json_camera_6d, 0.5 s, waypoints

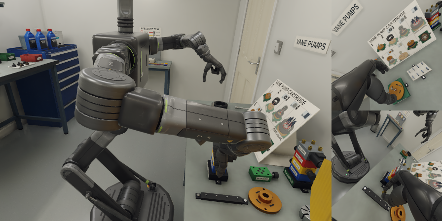R 158 179 592, -2 91 41, -2 -41 91, 0, tips 15 37 124, 16 57 125, 7 45 63, -10 41 57, -22 42 52. L 253 -163 1062, -3 91 41, -99 -8 9, 72, tips 15 -3 125, 23 -90 126, 6 -91 126, -10 -40 66, -22 -39 59. Base. Camera 530, 4 -91 -41
{"right": {"position": [0.158, 0.179, 0.592], "rotation": [-0.999, -0.010, -0.030, -0.023, -0.413, 0.910], "gripper": 0.000, "thumb": [0.015, 0.037, 0.124], "index": [0.016, 0.057, 0.125], "middle": [0.007, 0.045, 0.063], "ring": [-0.010, 0.041, 0.057], "little": [-0.022, 0.042, 0.052]}, "left": {"position": [0.253, -0.163, 1.062], "rotation": [-0.109, 0.409, -0.906, -0.994, -0.075, 0.085], "gripper": 0.072, "thumb": [0.015, -0.003, 0.125], "index": [0.023, -0.090, 0.126], "middle": [0.006, -0.091, 0.126], "ring": [-0.010, -0.040, 0.066], "little": [-0.022, -0.039, 0.059]}, "base": [0.000, 0.000, 0.000]}

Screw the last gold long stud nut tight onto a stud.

{"right": {"position": [0.171, 0.096, 0.617], "rotation": [-0.524, 0.335, -0.783, -0.851, -0.240, 0.466], "gripper": 0.000, "thumb": [0.017, 0.049, 0.120], "index": [0.018, 0.045, 0.121], "middle": [0.007, 0.045, 0.063], "ring": [-0.010, 0.042, 0.056], "little": [-0.021, 0.042, 0.051]}, "left": {"position": [0.253, -0.162, 1.062], "rotation": [-0.109, 0.408, -0.906, -0.993, -0.076, 0.085], "gripper": 0.073, "thumb": [0.015, -0.002, 0.125], "index": [0.023, -0.091, 0.126], "middle": [0.006, -0.091, 0.126], "ring": [-0.010, -0.040, 0.066], "little": [-0.021, -0.039, 0.059]}, "base": [0.000, 0.000, 0.000]}
